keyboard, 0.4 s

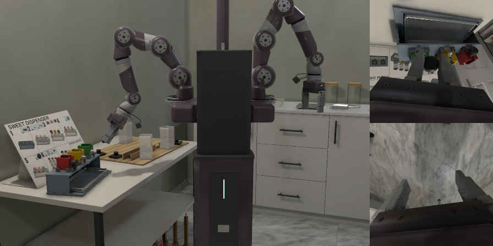R 578 293 1872, 0 100 0, -37 0 93, 94. L -355 420 1820, -53 81 -25, -5 -33 -94, 31. Base. Camera 592, 0 19 98, 100 1 0

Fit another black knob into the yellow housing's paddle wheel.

R> s1 L> a18 r3 s81 k7 e9 j8 x9
